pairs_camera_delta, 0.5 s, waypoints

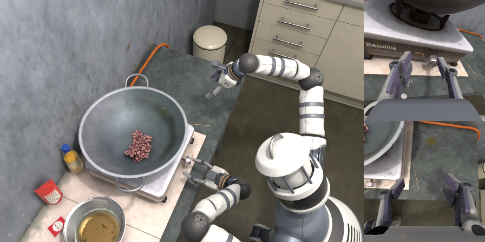R 122 -138 1344, -46 26 85, 35 -83 44, 83. L 44 190 1347, -74 -25 63, 47 -85 22, 55. Camera 1304, 0 -56 -83

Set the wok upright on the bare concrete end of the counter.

R: position x=-78 y=-13 z=+14 rotation rx=-3.6 ry=-5.6 rz=+20.2 grip=-33 | L: position x=-69 y=+34 z=-119 rotation rx=+10.1 ry=+22.8 rz=-4.5 grip=-14
